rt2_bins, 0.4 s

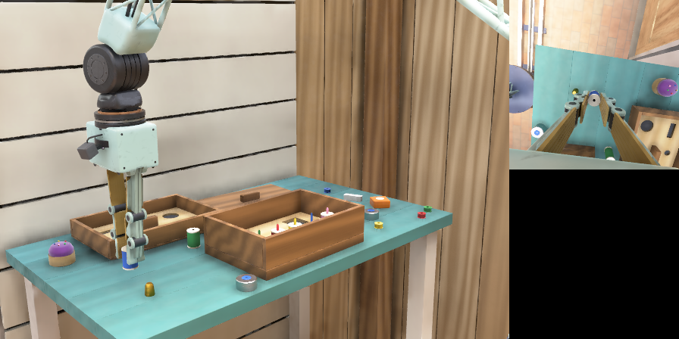R 691 -434 78, 1 -1 -100, 67 -75 1, 29. Base. Camera 442 604 484, 1 -97 -24, -100 0 -2

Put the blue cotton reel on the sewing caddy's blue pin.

0 63 94 154 128 128 128 219 128 128 128
